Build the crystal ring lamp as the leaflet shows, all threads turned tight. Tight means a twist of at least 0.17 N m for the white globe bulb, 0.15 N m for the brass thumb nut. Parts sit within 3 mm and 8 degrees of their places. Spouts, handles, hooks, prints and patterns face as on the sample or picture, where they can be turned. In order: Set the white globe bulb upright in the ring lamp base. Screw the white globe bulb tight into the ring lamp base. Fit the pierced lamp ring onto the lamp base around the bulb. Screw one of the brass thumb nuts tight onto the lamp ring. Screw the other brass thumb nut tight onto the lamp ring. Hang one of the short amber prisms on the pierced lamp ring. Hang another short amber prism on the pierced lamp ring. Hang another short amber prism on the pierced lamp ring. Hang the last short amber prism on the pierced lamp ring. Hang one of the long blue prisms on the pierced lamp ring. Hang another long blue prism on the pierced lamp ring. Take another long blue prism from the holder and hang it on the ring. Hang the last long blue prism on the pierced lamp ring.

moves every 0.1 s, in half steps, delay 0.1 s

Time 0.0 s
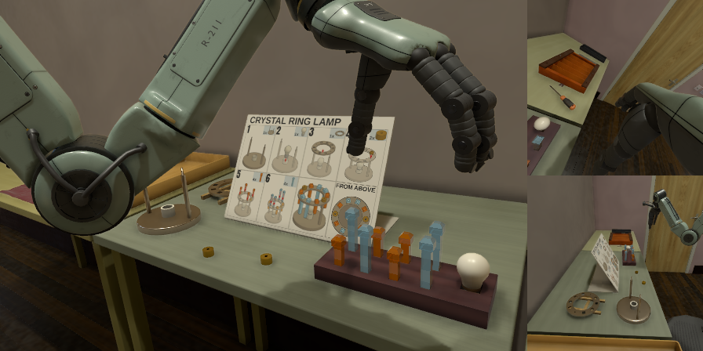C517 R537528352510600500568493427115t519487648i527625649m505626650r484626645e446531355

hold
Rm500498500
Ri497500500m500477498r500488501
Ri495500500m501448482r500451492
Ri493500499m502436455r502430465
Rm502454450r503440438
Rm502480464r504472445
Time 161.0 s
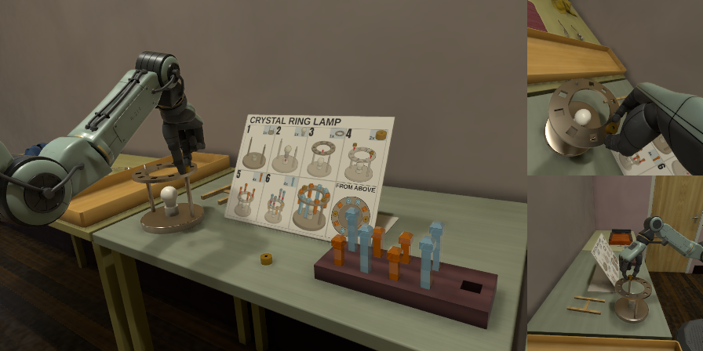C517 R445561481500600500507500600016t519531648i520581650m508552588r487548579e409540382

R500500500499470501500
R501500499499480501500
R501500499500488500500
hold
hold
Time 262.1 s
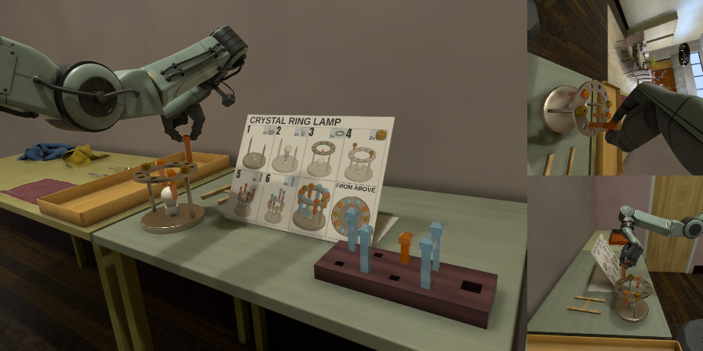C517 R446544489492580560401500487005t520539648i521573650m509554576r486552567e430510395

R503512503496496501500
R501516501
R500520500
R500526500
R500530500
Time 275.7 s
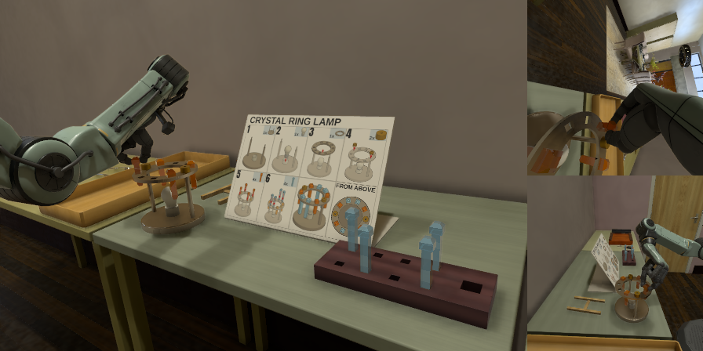C517 R413556485491580559401499486006t521538648i522573650m508554576r486552568e410534388

R500520500t500502500i500498500
R500514500t500499500i500500499
R500506500i500500499
Rt500499500i500501500
Ri500501500
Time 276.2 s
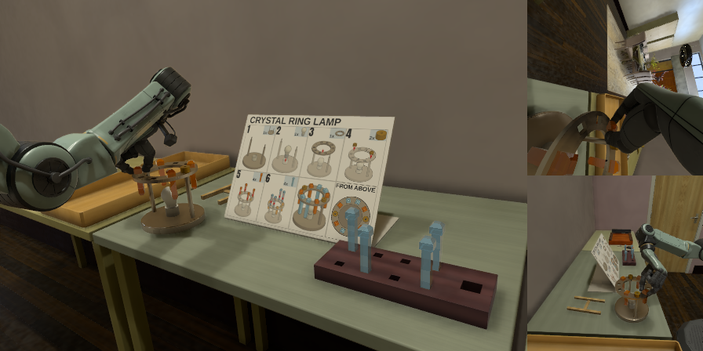C517 R413561485491580559401499486008t520537648i522574650m508554576r486552568e410536387

Rt500498500i500502500
hold
Ri500502500m500500501r500499501
R500486500t500499500i500502500m500499506r500498505
R501466499i499502500m500498509r500497508
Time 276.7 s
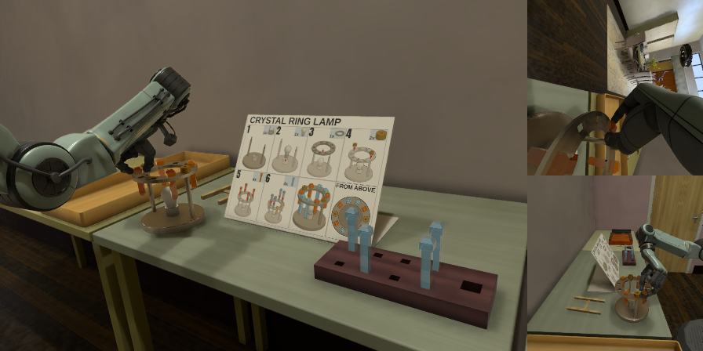C517 R413561485491580559401499486011t520535648i521576649m508554576r486552568e410536387

R514444492500504500500t499499500m500498509r500497508
R531432484499506501500i499501500m500498505r500499506
R557454473497508500500m499500503r500500504
R580486462499512499500m499501502
R591504457499514501500
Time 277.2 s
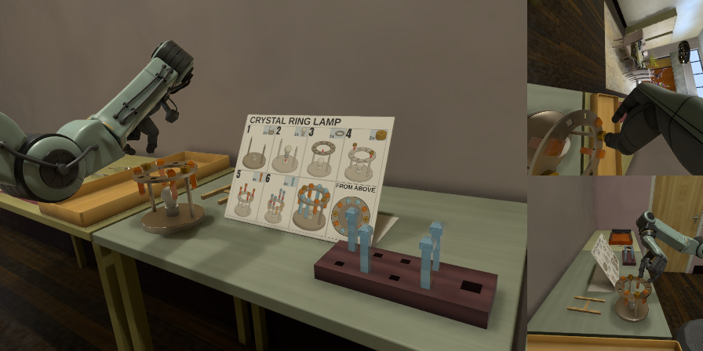C517 R421548482494581559400499490012t519534648i520579650m508551586r487549578e414533387

R591508457499514501500m500501502r500500501
R590508458499516499500m500501502
R590508458499516499500
R590508455497514500500
R590508455497514500500
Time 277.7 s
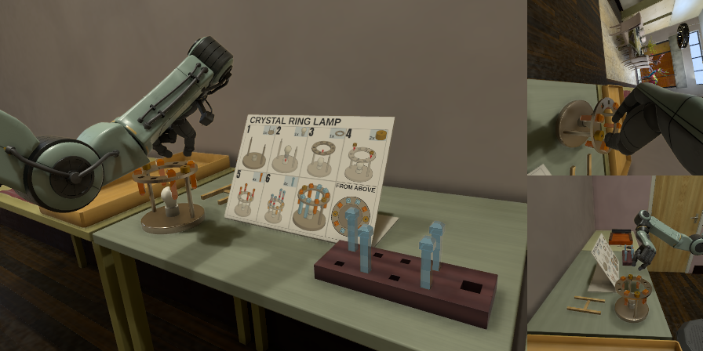C517 R447550469502581559400499505013t519534648i520579650m508552589r487549580e425534379

R589508454499516499500
R586508451499516499500
R585508447497514500500
R583508445497516500500
R583508442497516497500
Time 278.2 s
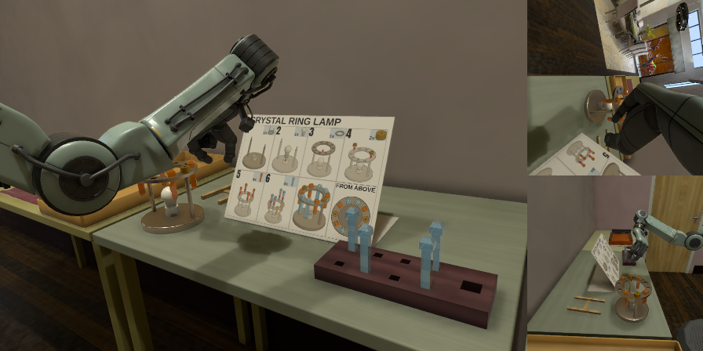C517 R469552457509582557402499517013t519534648i520579650m508552589r487549580e435532371

R582508441497516497500
R579508438497516500500
R576508435497514500500
R574508432499514499500
R571508432499516499500
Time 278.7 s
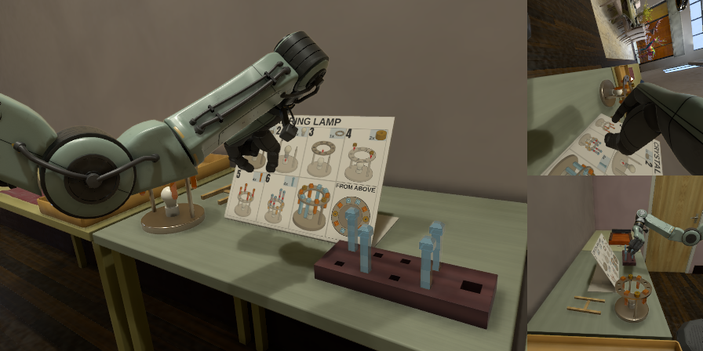C517 R492555440517583553405499532013t519534648i520579650m508552589r487549580e444529361

R569508431497516500500
R569506428497514500500
R568506426497514500500
R567508425497516500500
R567508425499516499500
